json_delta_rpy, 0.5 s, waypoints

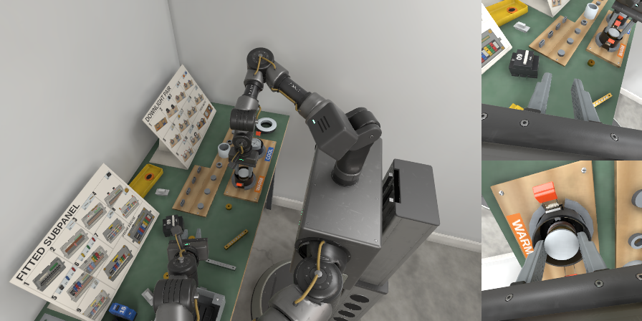R 393 -223 53, 0 0 -100, 100 1 0, 45. L 449 146 160, 30 -78 -54, -93 -36 0, 30. Base. Camera 148 536 1024, 21 -63 -75, -95 -30 -2

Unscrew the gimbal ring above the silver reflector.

{"right": {"position": {"x": 0.0, "y": -4.2, "z": 23.4}, "rotation": {"roll": 0.4, "pitch": 0.2, "yaw": 0.0}, "grip": 0.55}, "left": {"position": {"x": -0.3, "y": 0.5, "z": -0.1}, "rotation": {"roll": 0.4, "pitch": 0.0, "yaw": -0.1}}, "base": {"forward": -0.1, "left": 0.0, "turn_left": 0.1}}
